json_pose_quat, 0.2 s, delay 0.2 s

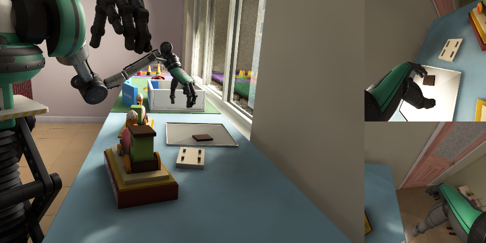R 484 52 1194, 0 0 -100, 100 0 0, 96, tips 15 -12 123, 21 106 124, 4 106 125, -13 107 122, -28 104 102. L 162 627 968, -1 -1 -100, -100 0 1, 69, tips 15 -5 125, 24 -89 125, 7 -89 125, -10 -40 66, -21 -40 59. Base. Camera 849 -244 1198, -59 76 -27, 78 62 5
{"right": {"position": [0.484, 0.052, 1.194], "rotation": [0.000, -0.708, -0.707, 0.000], "gripper": 0.096, "thumb": [0.015, -0.012, 0.123], "index": [0.021, 0.106, 0.124], "middle": [0.004, 0.106, 0.125], "ring": [-0.013, 0.107, 0.122], "little": [-0.028, 0.104, 0.102]}, "left": {"position": [0.162, 0.627, 0.968], "rotation": [0.005, 0.707, -0.707, 0.001], "gripper": 0.069, "thumb": [0.015, -0.005, 0.125], "index": [0.024, -0.089, 0.125], "middle": [0.007, -0.089, 0.125], "ring": [-0.010, -0.040, 0.066], "little": [-0.021, -0.040, 0.059]}, "base": [0.000, 0.000, 0.000]}

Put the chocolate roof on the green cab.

{"left": {"position": [0.225, 0.659, 0.931], "rotation": [0.000, 0.595, -0.804, 0.000], "ring": [-0.010, -0.040, 0.065], "little": [-0.021, -0.039, 0.059]}}
